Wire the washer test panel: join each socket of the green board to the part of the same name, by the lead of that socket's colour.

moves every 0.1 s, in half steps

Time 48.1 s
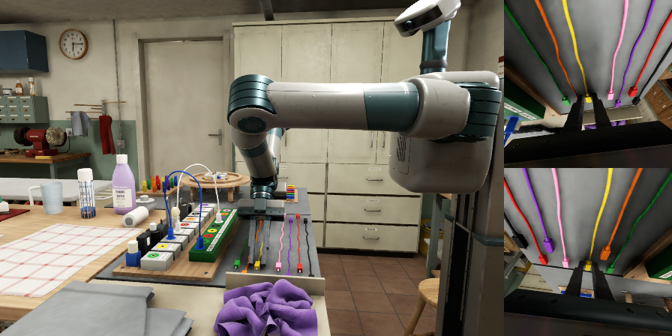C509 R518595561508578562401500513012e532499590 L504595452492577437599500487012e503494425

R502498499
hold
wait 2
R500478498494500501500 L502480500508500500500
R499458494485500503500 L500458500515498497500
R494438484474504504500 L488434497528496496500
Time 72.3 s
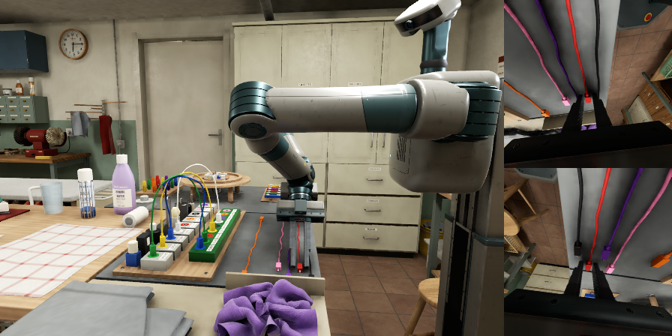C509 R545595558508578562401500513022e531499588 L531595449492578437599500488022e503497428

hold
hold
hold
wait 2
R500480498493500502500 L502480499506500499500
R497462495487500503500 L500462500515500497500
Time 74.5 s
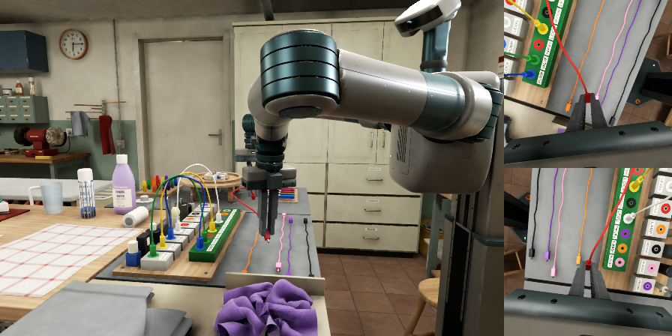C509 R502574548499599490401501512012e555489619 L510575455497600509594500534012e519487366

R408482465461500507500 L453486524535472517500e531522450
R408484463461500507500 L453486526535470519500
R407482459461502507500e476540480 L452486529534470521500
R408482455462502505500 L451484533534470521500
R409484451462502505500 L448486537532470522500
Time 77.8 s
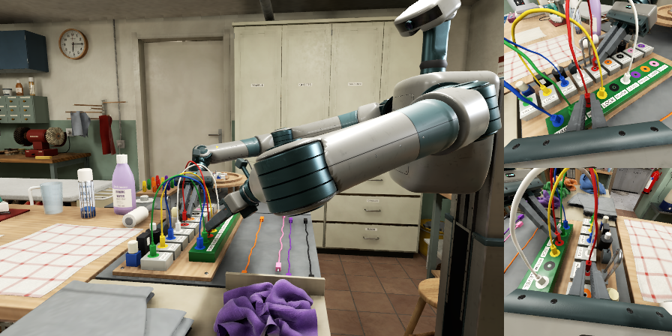C509 R446580508491563423401500513012e534525585 L470580483435564541553500585012e518522371

R502522500 L502520500
R504524501502500500500 L504524501
R504530501504500501500 L504532499497500497500
R504536501506500499500 L504536499497500495500e498508510
R504534501 L504532499
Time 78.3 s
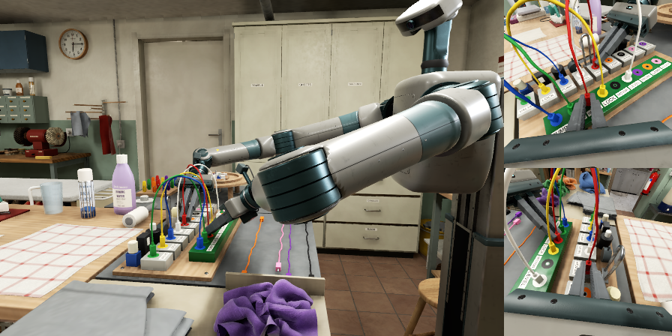C509 R446583508489562423401499513012e534527584 L469583483433562541553500585012e519525372

R504534501 L504530499496500493500
hold
hold
hold
R506510501503498497500 L504514499497500495500
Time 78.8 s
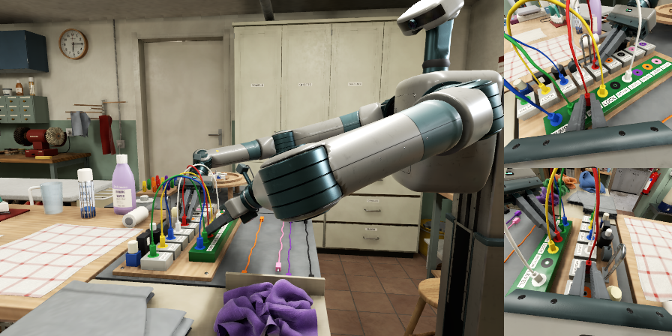C509 R446584508489563423401499513012e533527583 L469583483433562541553500585012e519524372

R506498501500498498510 L506502499499500496510
R506494501 L506500499
R506494501502500499500 L504494501
hold
R508490502 L509488498
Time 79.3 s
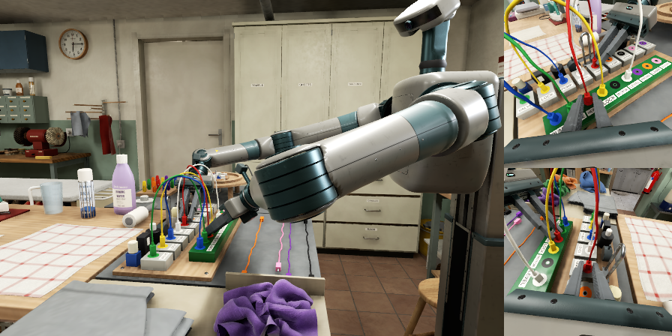C509 R446584508490563423401500512022e534527585 L470583483434563541553500585022e519524372

R506482516 L517482490500500502500
R506470534 L531470481500500500500
R518452562506500499500e512460544 L552454463497506495500e514458460
R534442582515500499500 L570442449491512487500e518430445
R549446586525500498500 L572448441484520480500e520410441
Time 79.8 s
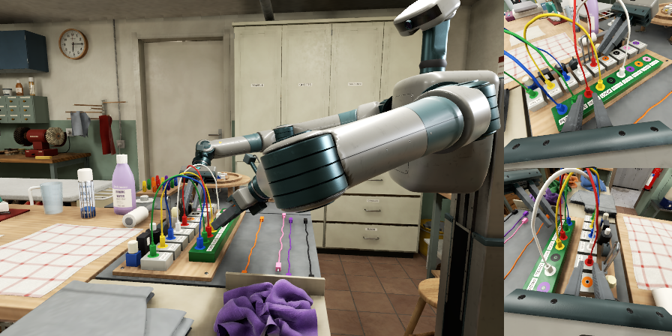C509 R448577516490565425401500513022e536521592 L476577478437565542555500583022e521519366

R560460576534500496500 L564462441480524473500e519400447
R562478558539498493500 L548480448475528469500e513402462
R561490548541498493500 L536490451473530467500
R559498539541498493500 L529498458471530468500
R559502535540500495500 L526500461471530468500
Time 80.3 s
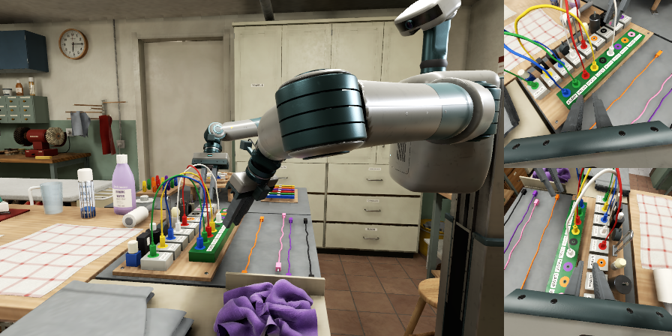C509 R461573530493584447401500512022e541506604 L487573466462584538572501570022e524500358

R561502529541500493500 L525502465470530470500
R561504529541500493500 L523504464470530472500
R559506527543500494500 L521506466467530474500
R560508525542500496500 L519508465466530477500
R558508524542500496500 L518508467464530479500
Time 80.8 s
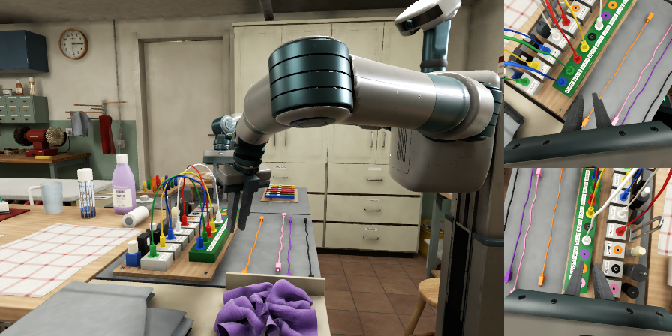C509 R473574535496596474401500513022e542495605 L490574459486596523585500553022e521490362

R560508525541500493500 L517510465464530479500
R560508525541500493500 L516510467462530480500
R558508522541500493500e483458467 L514510466461528482500e466478564
R558510522541498493500 L516510469461528484500e467478570
R558510522541500493500 L516512467460528486500e469480569
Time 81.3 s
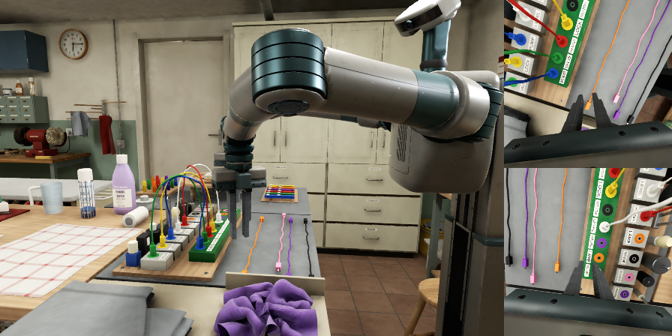C509 R484576540500600499401500513022e539486601 L493576452500600501593500536022e515485373

R558512522541500493500 L514512468462530489500
R558512522540500495500 L514512468459530490500
R558512522542500496500 L511512470459530492500
R558514522542500496500 L511514470459530492500
R557514520543500494500 L509516471458530494500
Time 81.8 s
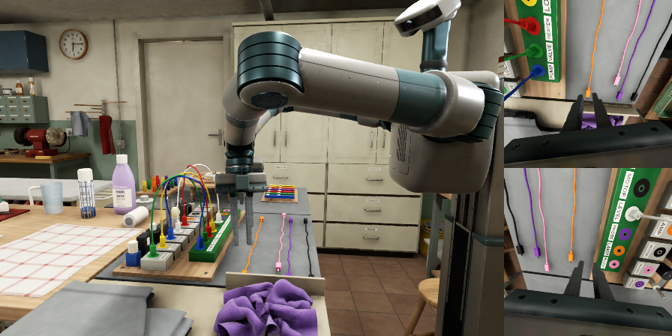C509 R497579545504595531401500513022e535481592 L496580445504595469599500513022e509482388

R557516518541500493500 L509518471460528496500
R557518518541500493500 L507520473459528498500
R555520519538500495500 L506520475459528500500
R550522516536500496500 L505522479463526501500
R542524512532500495500 L504524484468522503500
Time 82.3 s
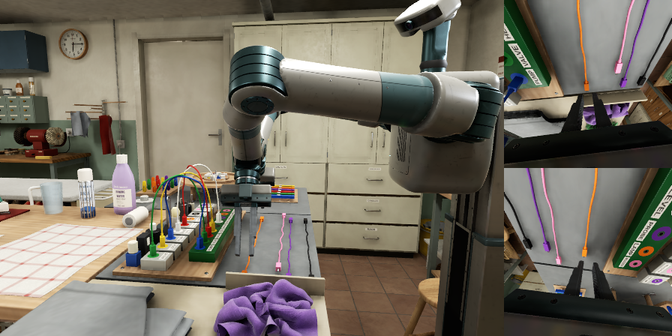C509 R506583548507584554401500513022e529482580 L496584440498584445600499495022e505484404

R532530506523500497500 L502528490479516503500
R518530500 L503530497487510501500
R510522500506500499500 L503522497494504501500
L502510500
hold
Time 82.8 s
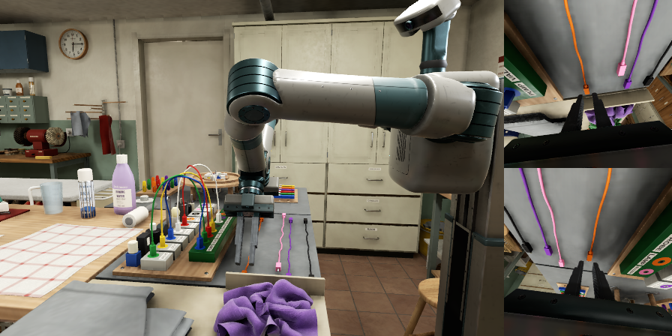C509 R510588549508578563401500512022e526487573 L496589439493578437599499488022e504489411

hold
hold
R500510498 L502510499
R499520498 L500520498
R499528498 L500526498e498516510
R500528498 L500526500
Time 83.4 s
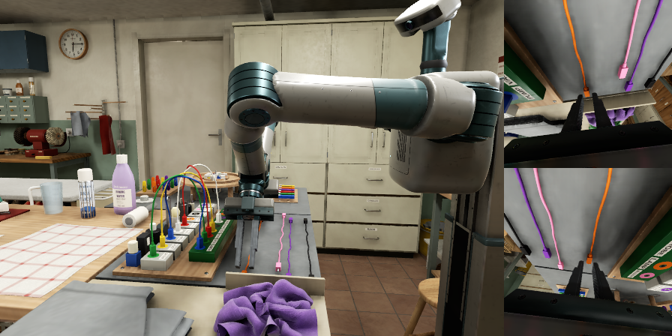C509 R510591549508578563401500513022e525489572 L496592439493578437599499488022e503491411

R502524499 L500522500
R502518499 L502518500
R502512499 L502510500
L502506500
hold
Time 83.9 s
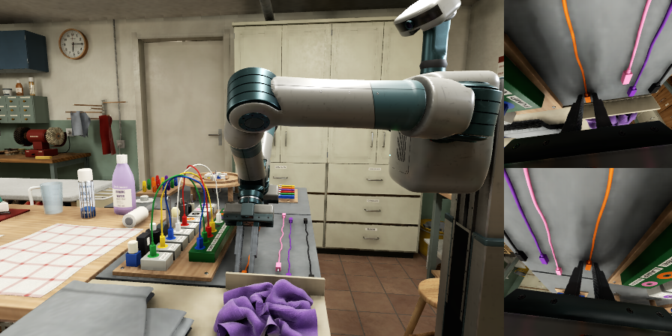C509 R510595548508578563401500513022e525492572 L496595439493578437599499488022e503492412

R502500500
R502500500500500500478 L502500500500500500478
hold
hold
hold
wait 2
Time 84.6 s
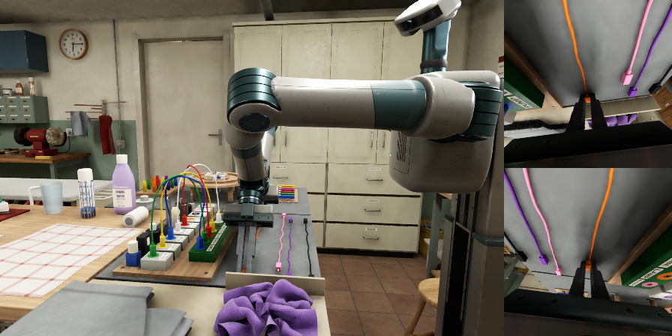C509 R510595548508577563401500512012e525492571 L496595439493577437599500488012e503493413

R500480500494500501500e506480516 L504480501506500499500
R498462500485500503500e514462534 L503462503515500499500
R485440503474500504500 L503442511527496498500
R472434506464500504500 L507434522536490496500
R454438512458500504500 L510438533542484496500
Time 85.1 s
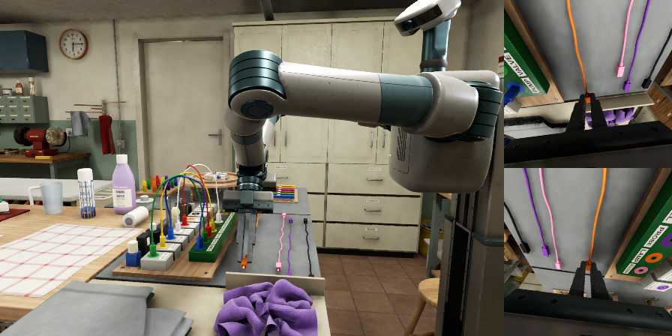C509 R508588548507584553401500512012e528485580 L496588440494585447599500489012e505486404

R440448516455500506500 L511448542544480496500
R432458518455500506500 L510458546544478498500
R428464518455500508500 L509466549543478500500
R426468517455500508500 L510470552545476501500
R424472515457500508500 L512474554545476503500
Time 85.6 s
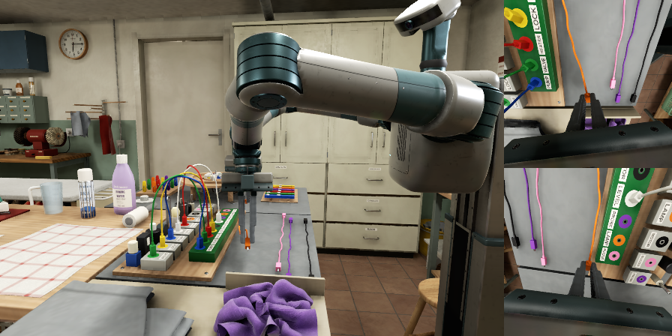C509 R494579552503597524401501512012e539482599 L498579450501597475600500504012e509483388

R425476513457500506500 L511476558544476504500
R423478510457500506500 L508478560544476506500e519512449
R424480506457500506500 L507478563544476506500e518516453
R423480504457500508500 L504480567543474508500e516516459
R424482498457500506500 L504480569543474510500
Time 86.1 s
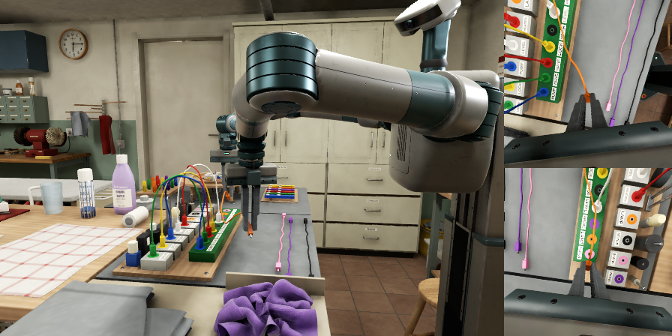C509 R478575554500600493401501512012e545487608 L499575463498600506598500522012e513485377

R425482496457500506500 L503482573542474512500
R427484488457500506500 L500482578542474512500
R430484485457500506500 L497484582542474514500
R431484479459502509500 L491484588541474516500
R436484474459502509500 L488484594539474518500e489546518
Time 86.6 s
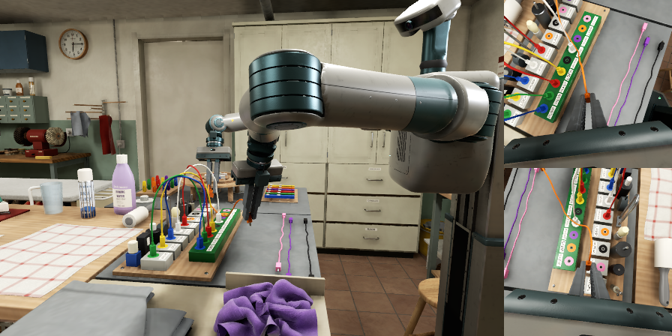C509 R461572551496592461401501512012e544497608 L498572481484592536591500542012e514491373

R441486465459502507500e477548468 L481486604538474520500e479550536
R447488456459500507500e471548460 L472486615536472521500
R454486444460500505500 L463488627534472521500
R464490438464500506500 L455490633532472522500
R474492430468502505500 L449492636528472521500e469580612
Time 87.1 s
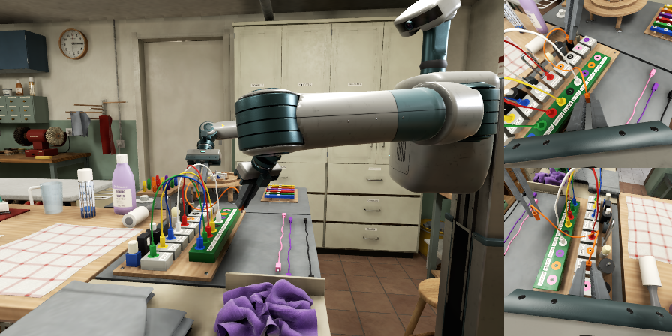C509 R451569543493579439401501512012e539507601 L492570503466580550582500557012e509503385

R482496430472502506500 L444496637526472521500e473576619
R491500426474500504500 L441502634521474517500e479568629
R495508427476500505500 L440510628519476517500e487566629
R498520434481500504500 L444522612513480515500
R501532443485500503500 L453534594511482513500
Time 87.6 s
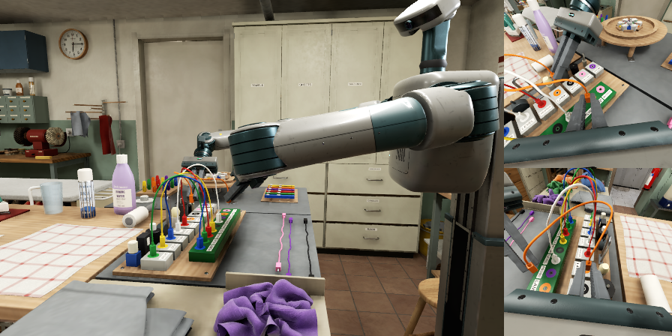C509 R448571527491565425401500512012e538515597 L479572532446566553570499572012e505516410

R503540462 L469542558
R503540478 L485544527
R502530490 L497534505
R503520495 L500522498
hold
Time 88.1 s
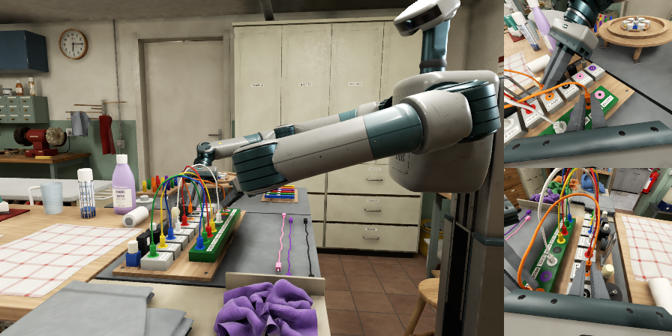C509 R448578523490563423401500512012e537521594 L476579538443563552567499574012e506525419

hold
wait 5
R503498497 L501498496
hold
hold
L501496496
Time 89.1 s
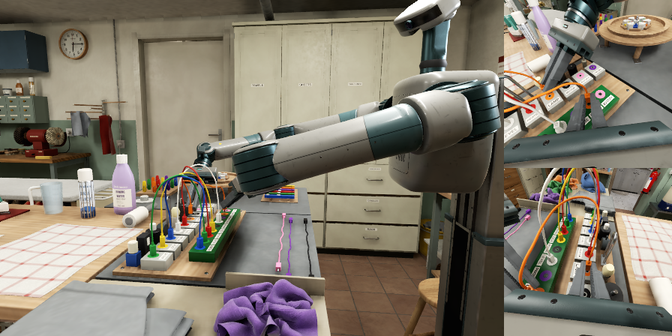C509 R448579523490563423401500512012e537521594 L476579537443563552567500574012e506526418

hold
hold
L502498499
R503500497 L502502499
R501508494 L501508496
R499514494 L501514496e500502500
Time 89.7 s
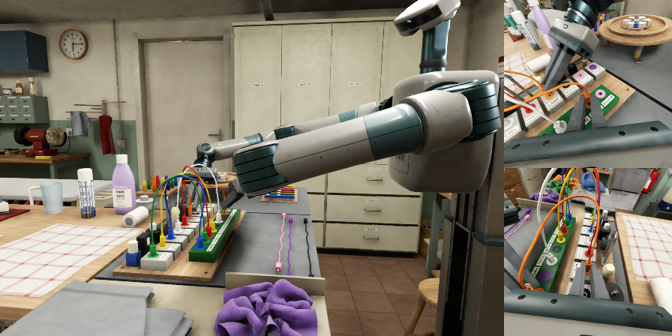C509 R448579523490563423401500512012e537521594 L476580537443563552567500574012e507526418

R499518494 L499516496e502508500
R501520496 L500518498e501508502
R502522499 L502522499498500500500
R504526499502500499500 L503530497
R504536501506500499500 L503538497497500495500
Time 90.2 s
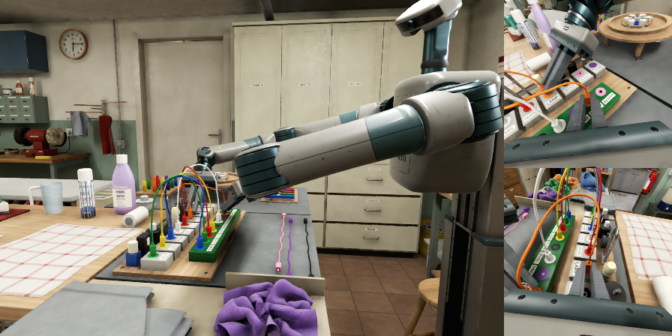C509 R448582523490562422401500513012e537524592 L476583537442563552567500574012e507528418

R502536499507500498500 L501538496495500495500
hold
R502528499
hold
hold
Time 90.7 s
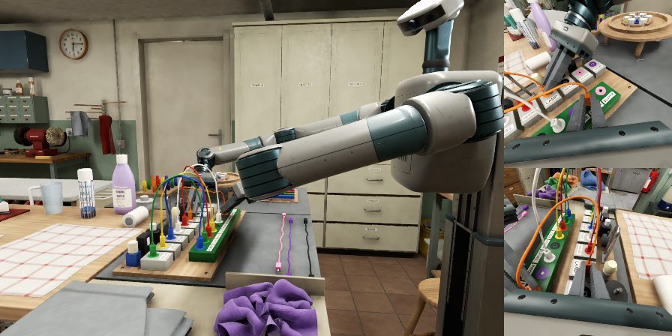C509 R448584523490563423401500513012e536525590 L476583537442562552567500574012e507529418

R504510499502500499500 L501514496497500495500
R504498499500500498510 L501502496499500498510
R504496499 L501498496
R504494499
R505486497
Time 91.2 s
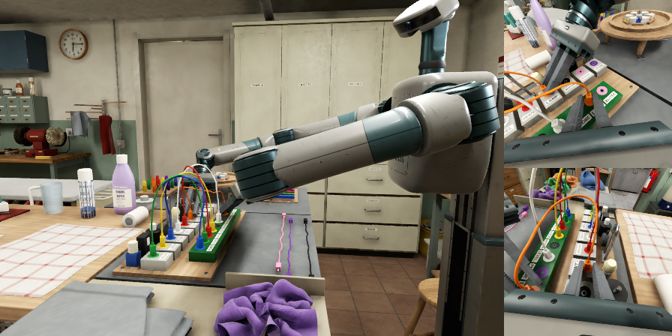C509 R447584523491563423401501513022e537525592 L475584537443563552567500574022e507529418

R508488500 L511490497
R505482514 L517484488
R505472532 L526472477e496484481
R516456553504500501500 L544458453497502497500e493466459
R535446570510500500500 L563448433494506492500e492448440
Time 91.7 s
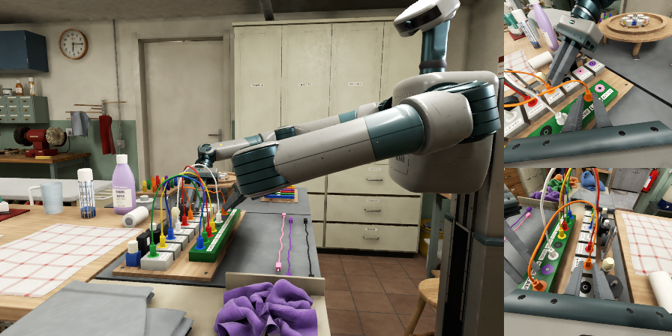C509 R448580527490563423401500513022e538522595 L479580534443564552567500574022e507526415

R560450574521500499500 L573450409485512486500e492428424
R580460571530498497500 L578460398478518478500e495416419
R593476557536498494500 L573474392473522475500e499410419
R596486546541498493500 L567486395470526472500e502406422
R597496532543500494500 L560496397468526472500
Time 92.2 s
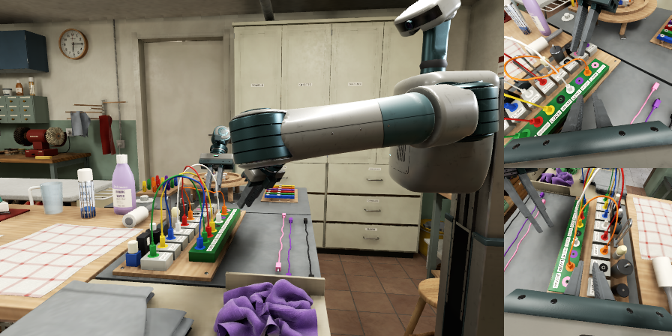C509 R465573542492579440401500512022e549509612 L495573512461579547577501564022e506510399

R597500523543500494500e528430536 L556500403466526471500
R597502517541500493500 L554504406463526473500
R598504513541498493500 L551506407463526475500
R597506509541498493500 L549508407462526477500
R595508507543498494500 L549508409462526478500
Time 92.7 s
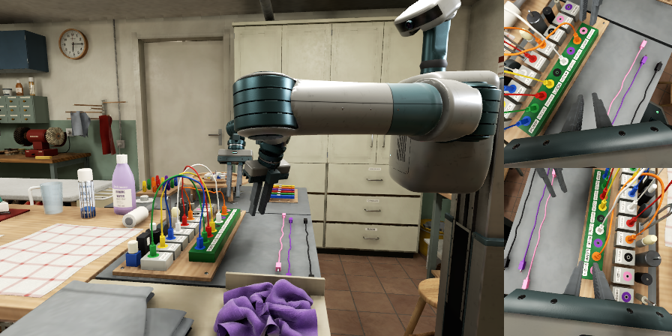C509 R483574545495593463401500512022e555495619 L504574495481593532587500550022e507496390

R596508505543500494500 L549510409462526480500
R596508503543500494500e488452483 L548510411462526480500e501464502
R597508501541500493500e479456474 L548512411459526482500
R597508501541500493500e473458467 L546512412459526484500
R595508500541500493500 L546512412458526486500
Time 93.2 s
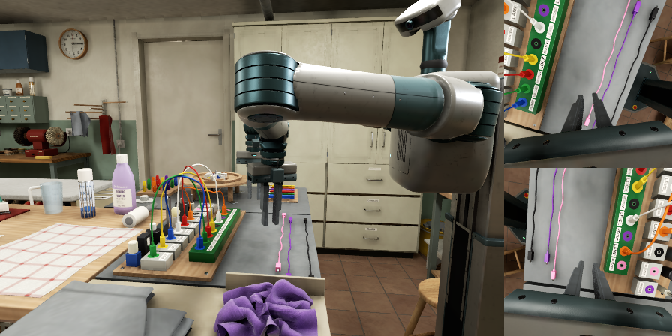C509 R504576546499600495401500513022e553485617 L515576475498600504595500531022e508489390

R595510500543500494500 L546512412460526488500
R595510498543500494500 L546512412459526490500
R595510498543500494500 L546514412459526490500
R595512498543500494500e442484424 L546514412457524492500
R595514498543500494500e438488415 L545514414456524494500
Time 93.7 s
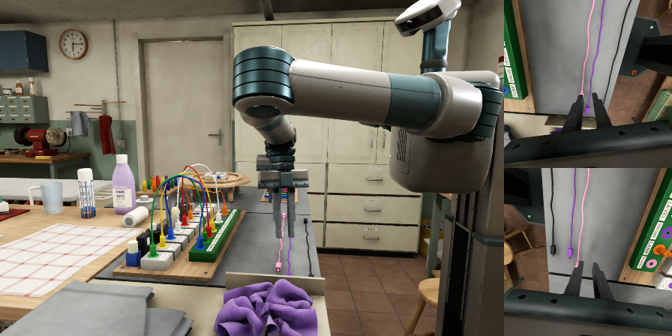C509 R524579546503597525401500513022e544480606 L524579457504597475599500513022e507486394

R596514496543500494500 L545514414456526496500
R596516496541500493500 L547516415457526498500
R594518496541500493500 L547518417457526500500e486510556
R592520493541500493500 L546520421459524500500
R582524493538500495500 L541520432463522501500
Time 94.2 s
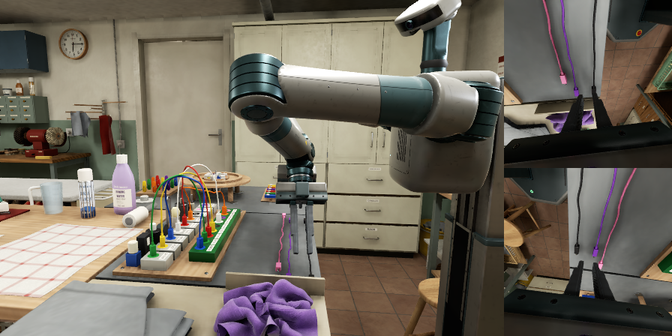C509 R543582545506585552401500512022e531482585 L533583440497585447600500495022e505487405

R568526490532500495500 L534522444468518503500
R547530491523500497500 L525526465479512501500
R529530492 L515528481487508501500
R515522497 L508522494
R506512499
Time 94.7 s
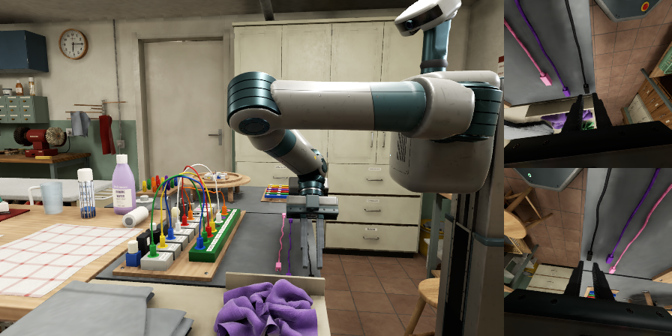C509 R550588543508578562401500512022e524491570 L536589434492578438599500487022e503494413

hold
hold
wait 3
R500500502 L501498502
hold
hold
